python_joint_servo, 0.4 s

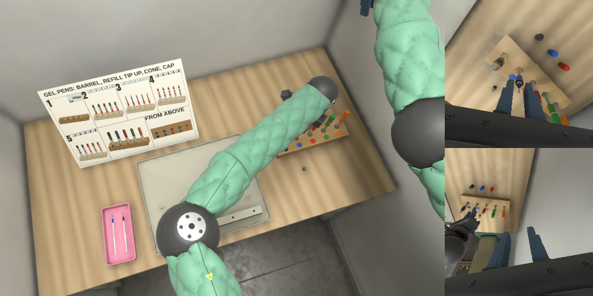R joints 108 -13 115 46 51 101 -46, 993 -385 413, -30 -8 -95, 28 -96 0, 30. L joints 90 5 -103 73 93 -77 94, 848 -185 128, 0 0 -100, 45 -89 0, 18. Torso joints 719. Base. Camera 534 220 1068, 34 -14 -93, -38 -92 0
right.servo_j([1.890, -0.223, 2.002, 0.799, 0.887, 1.757, -0.802])
right.gripper.move(0.030)
left.servo_j([1.563, 0.084, -1.803, 1.266, 1.621, -1.342, 1.644])
left.gripper.move(0.018)
torso.move(0.719)
base.move(0.000, 0.000, 0.000)

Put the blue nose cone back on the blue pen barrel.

left.servo_j([1.595, 0.095, -1.772, 1.294, 1.636, -1.382, 1.669])
